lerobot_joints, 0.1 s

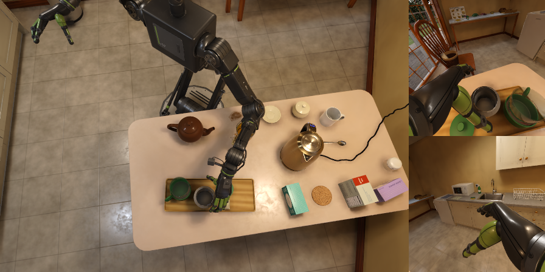R joints 14 118 21 133 71 -54 118, 435 -269 541, 65 41 -63, 71 -64 31, 96, tips 15 -12 123, 21 106 124, 4 106 125, -13 107 122, -28 104 102. L joints 5 49 19 94 48 -61 42, 508 519 167, 39 -35 -85, -73 -68 -6, 96, tips 15 27 114, 21 -121 115, 4 -121 116, -13 -122 112, -28 -118 92. Torso joints 420. Base. Camera 651 603 1335, -28 -21 -94, -59 81 -1
{"right_j1.pos": 14.0, "right_j2.pos": 118.1, "right_j3.pos": 21.1, "right_j4.pos": 133.0, "right_j5.pos": 71.4, "right_j6.pos": -54.3, "right_j7.pos": 118.3, "right_grip.pos": 100, "right_thumb_x.pos": 14.9, "right_thumb_y.pos": -12.0, "right_thumb_z.pos": 123.1, "right_index_x.pos": 21.1, "right_index_y.pos": 105.6, "right_index_z.pos": 124.2, "right_middle_x.pos": 3.9, "right_middle_y.pos": 106.3, "right_middle_z.pos": 125.3, "right_ring_x.pos": -12.5, "right_ring_y.pos": 106.7, "right_ring_z.pos": 121.6, "right_little_x.pos": -28.2, "right_little_y.pos": 104.4, "right_little_z.pos": 102.2, "left_j1.pos": 4.6, "left_j2.pos": 48.8, "left_j3.pos": 18.9, "left_j4.pos": 93.6, "left_j5.pos": 47.9, "left_j6.pos": -61.1, "left_j7.pos": 42.3, "left_grip.pos": 100, "left_thumb_x.pos": 14.9, "left_thumb_y.pos": 27.5, "left_thumb_z.pos": 113.9, "left_index_x.pos": 21.1, "left_index_y.pos": -121.0, "left_index_z.pos": 114.5, "left_middle_x.pos": 3.6, "left_middle_y.pos": -120.9, "left_middle_z.pos": 116.1, "left_ring_x.pos": -13.0, "left_ring_y.pos": -121.6, "left_ring_z.pos": 111.7, "left_little_x.pos": -28.4, "left_little_y.pos": -117.8, "left_little_z.pos": 91.6, "t1.pos": 420.1, "forward.pos": 0.0, "left.pos": 0.0, "turn_left.pos": 0.0}

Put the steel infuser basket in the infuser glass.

{"right_j1.pos": 14.0, "right_j2.pos": 118.2, "right_j3.pos": 21.2, "right_j4.pos": 133.0, "right_j5.pos": 71.4, "right_j6.pos": -54.3, "right_j7.pos": 118.3, "right_grip.pos": 100, "right_thumb_x.pos": 14.9, "right_thumb_y.pos": -12.0, "right_thumb_z.pos": 123.1, "right_index_x.pos": 21.1, "right_index_y.pos": 105.6, "right_index_z.pos": 124.3, "right_middle_x.pos": 3.9, "right_middle_y.pos": 106.3, "right_middle_z.pos": 125.3, "right_ring_x.pos": -12.6, "right_ring_y.pos": 106.7, "right_ring_z.pos": 121.6, "right_little_x.pos": -28.2, "right_little_y.pos": 104.3, "right_little_z.pos": 102.2, "left_j1.pos": 4.9, "left_j2.pos": 47.6, "left_j3.pos": 17.8, "left_j4.pos": 92.5, "left_j5.pos": 46.3, "left_j6.pos": -59.5, "left_j7.pos": 42.2, "left_grip.pos": 100, "left_thumb_x.pos": 14.9, "left_thumb_y.pos": 27.7, "left_thumb_z.pos": 113.7, "left_index_x.pos": 21.1, "left_index_y.pos": -121.9, "left_index_z.pos": 114.3, "left_middle_x.pos": 3.7, "left_middle_y.pos": -120.4, "left_middle_z.pos": 116.7, "left_ring_x.pos": -12.9, "left_ring_y.pos": -121.7, "left_ring_z.pos": 111.6, "left_little_x.pos": -28.1, "left_little_y.pos": -118.1, "left_little_z.pos": 91.7, "t1.pos": 420.0, "forward.pos": -0.1, "left.pos": 0.1, "turn_left.pos": 0.0}
